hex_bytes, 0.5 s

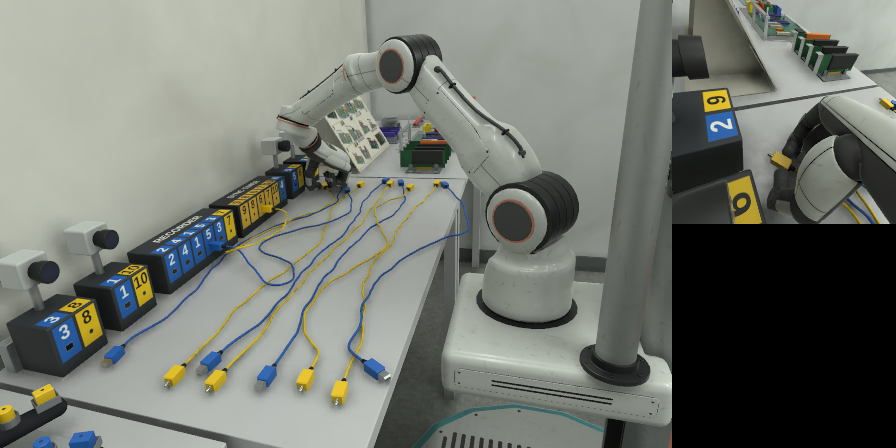R -71 429 1418, -22 93 31, 87 5 48, 7, tips 24 46 154, 25 88 157, 9 62 105, -14 57 94, -30 55 85. Base. Camera 429, -3 36 93, 100 8 0

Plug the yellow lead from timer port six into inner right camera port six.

804814801800800800FFF80283F80080F7BD7FD800800800800800800800800800800800800
